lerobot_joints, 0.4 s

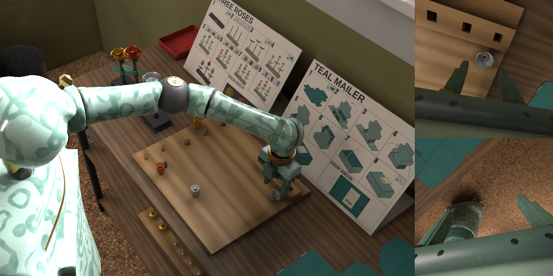R joints 95 57 -77 92 131 -124 77, 522 -356 225, 0 0 -100, 0 -100 0, 110. L joints 87 21 -88 53 113 -98 92, 625 198 72, -1 0 -100, 49 -87 0, 52. Torso joints 295. Base. Camera 312 -566 1127, 11 67 -73, 99 -17 -1
{"right_j1.pos": 94.8, "right_j2.pos": 57.3, "right_j3.pos": -76.6, "right_j4.pos": 91.6, "right_j5.pos": 131.3, "right_j6.pos": -124.2, "right_j7.pos": 77.2, "right_grip.pos": 100, "left_j1.pos": 86.7, "left_j2.pos": 21.3, "left_j3.pos": -88.3, "left_j4.pos": 53.4, "left_j5.pos": 112.6, "left_j6.pos": -97.5, "left_j7.pos": 91.8, "left_grip.pos": 47, "t1.pos": 294.7, "forward.pos": 0.0, "left.pos": 0.0, "turn_left.pos": 0.0}

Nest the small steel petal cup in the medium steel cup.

{"right_j1.pos": 94.8, "right_j2.pos": 57.3, "right_j3.pos": -76.6, "right_j4.pos": 91.6, "right_j5.pos": 131.3, "right_j6.pos": -124.2, "right_j7.pos": 77.2, "right_grip.pos": 100, "left_j1.pos": 86.6, "left_j2.pos": 21.4, "left_j3.pos": -88.3, "left_j4.pos": 53.5, "left_j5.pos": 111.8, "left_j6.pos": -96.7, "left_j7.pos": 91.6, "left_grip.pos": 47, "t1.pos": 294.7, "forward.pos": -0.1, "left.pos": -0.3, "turn_left.pos": 0.0}
